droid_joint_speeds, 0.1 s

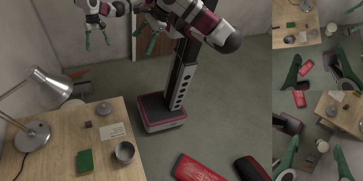R joints 79 -4 50 -149 114 -65, 508 85 1137, -1 29 -96, 98 20 5, 100. L joints 39 107 115 -69 91 44, 343 310 1277, 46 -6 -89, 11 -99 12, 100. Torso joints 818. Camera 523 856 1690, -18 -60 -78, -96 27 1

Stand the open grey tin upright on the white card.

[-0.02, 0.00, 0.04, 0.00, 0.02, 0.01, 0.00, -0.83, -0.51, -0.92, -0.45, -0.91, -1.07, 0.00, 0.002]
